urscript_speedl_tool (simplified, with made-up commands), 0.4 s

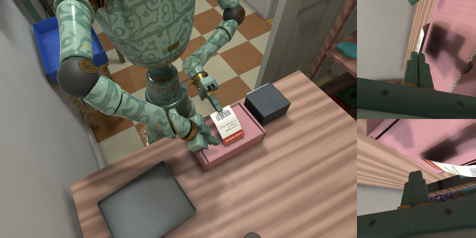R 61 777 377, 66 75 3, -5 0 100, 0. L 85 774 512, 45 29 -84, -13 96 26, 0. Base. Camera 930, -8 85 52, 100 9 0

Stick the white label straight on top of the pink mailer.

right: speedl(in_tool([-0.053, 0.057, 0.087, 0.00, 0.00, 0.00]), a=5)
right: rq_move(255)
left: speedl(in_tool([0.004, 0.063, 0.014, 0.00, 0.00, 0.00]), a=5)
left: rq_move(254)
set_base([0.000, 0.000, 0.000])
